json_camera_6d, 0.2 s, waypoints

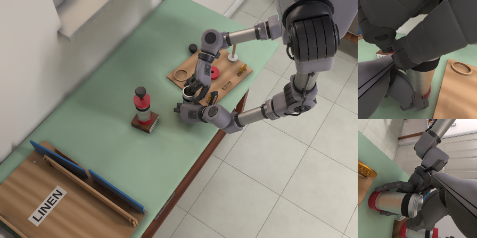R 47 -106 1559, -65 58 49, 35 81 -48, 60, tips 14 7 124, 24 82 126, 5 82 126, -11 40 65, -27 38 58. L 42 -52 1651, 0 -13 99, 100 -1 0, 54, tips 15 -10 124, 23 -79 125, 5 -80 125, -12 -43 56, -28 -40 50. Base. Camera 1419, -1 -50 -86
{"right": {"position": [0.047, -0.106, 1.559], "rotation": [0.670, 0.141, 0.729, 0.351, 0.805, -0.478], "gripper": 0.060, "thumb": [0.014, 0.007, 0.124], "index": [0.024, 0.082, 0.126], "middle": [0.005, 0.082, 0.126], "ring": [-0.011, 0.040, 0.065], "little": [-0.027, 0.038, 0.058]}, "left": {"position": [0.042, -0.052, 1.651], "rotation": [-0.006, -0.991, -0.135, 1.000, -0.006, 0.001], "gripper": 0.054, "thumb": [0.015, -0.010, 0.124], "index": [0.023, -0.079, 0.125], "middle": [0.005, -0.080, 0.125], "ring": [-0.012, -0.043, 0.056], "little": [-0.028, -0.040, 0.050]}, "base": [0.000, 0.000, 0.000]}

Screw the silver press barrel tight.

{"right": {"position": [0.046, -0.106, 1.558], "rotation": [0.636, 0.081, 0.768, 0.447, 0.773, -0.451], "gripper": 0.059, "thumb": [0.015, 0.009, 0.124], "index": [0.024, 0.084, 0.126], "middle": [0.005, 0.084, 0.126], "ring": [-0.011, 0.040, 0.066], "little": [-0.027, 0.038, 0.059]}, "left": {"position": [0.041, -0.052, 1.651], "rotation": [0.076, -0.988, -0.137, 0.995, 0.084, -0.052], "gripper": 0.039, "thumb": [0.016, -0.036, 0.121], "index": [0.023, -0.068, 0.124], "middle": [0.004, -0.067, 0.122], "ring": [-0.012, -0.043, 0.056], "little": [-0.027, -0.040, 0.051]}, "base": [0.000, 0.000, 0.000]}
